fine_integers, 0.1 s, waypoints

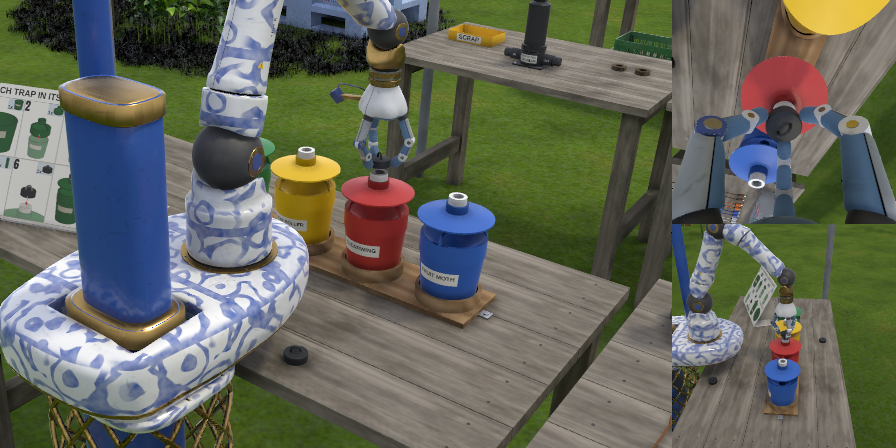R 442 -42 253, 0 -1 -100, 98 -18 0, 42, tips 0 -29 146, 26 14 146, -25 15 146. Base. Camera -883 -861 875, 74 51 -44, 58 -81 4
44223,-4237,25343,24091,20064,-34,4245,0,-2927,14602,2568,1405,14551,-2513,1475,14614,0,0,0

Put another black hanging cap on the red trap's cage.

44318,-4306,26146,24139,20078,-1,4184,0,-2919,14594,2457,1405,14550,-2461,1438,14588,66,15,-1
